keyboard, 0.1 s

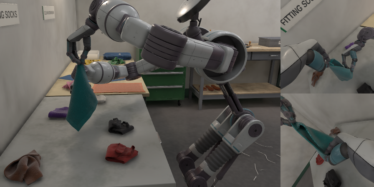R -249 410 1271, 77 27 -58, -64 21 -74, 0, tips 22 51 152, 30 69 154, 6 69 153. L -273 222 1203, 0 100 0, 99 0 -14, 0, tips 20 -54 151, 29 -70 155, 6 -63 151. Base. Camera 1394, 0 30 95, 100 -1 0

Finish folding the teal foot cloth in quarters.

R> a3 r4 w6 i2 e2 j3 L> d2 s3 q1
